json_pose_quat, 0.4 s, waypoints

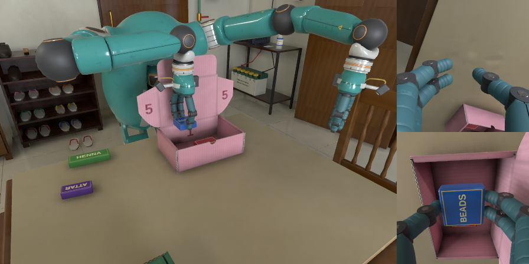R 402 -68 137, 1 -1 -100, -100 5 -1, 50, tips 0 -34 145, 12 33 147, -12 33 146. L 685 247 161, 0 -19 -98, 44 -88 17, 25, tips 0 21 145, 12 -21 147, -12 -21 147. Base. Camera 1047 -405 475, -76 46 -46, 51 86 0
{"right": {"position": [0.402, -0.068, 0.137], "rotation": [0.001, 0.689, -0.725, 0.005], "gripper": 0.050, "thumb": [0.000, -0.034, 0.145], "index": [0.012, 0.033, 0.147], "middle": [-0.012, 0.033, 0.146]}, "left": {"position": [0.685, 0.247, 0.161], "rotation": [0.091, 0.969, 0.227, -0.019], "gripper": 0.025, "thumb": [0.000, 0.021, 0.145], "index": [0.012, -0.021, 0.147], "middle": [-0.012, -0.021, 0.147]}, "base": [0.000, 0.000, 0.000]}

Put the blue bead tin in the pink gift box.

{"right": {"position": [0.401, -0.068, 0.091], "rotation": [-0.001, 0.689, -0.725, 0.004], "gripper": 0.035, "thumb": [0.000, -0.020, 0.142], "index": [0.012, 0.022, 0.145], "middle": [-0.012, 0.022, 0.145]}, "left": {"position": [0.685, 0.248, 0.161]}}
